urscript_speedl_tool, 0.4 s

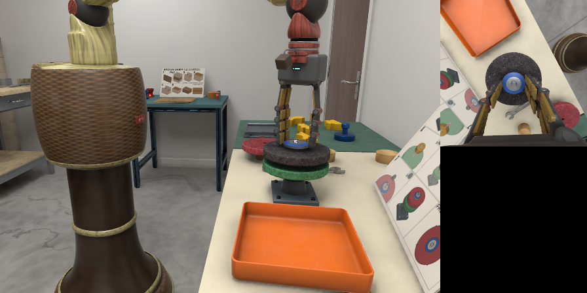R 174 177 693, 0 100 1, -78 -1 62, 56. Camera 324, 0 28 96, 100 0 0

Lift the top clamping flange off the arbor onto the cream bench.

speedl(in_tool([-0.006, 0.020, -0.079, 0.00, 0.00, 0.00]), a=5)
rq_move(161)
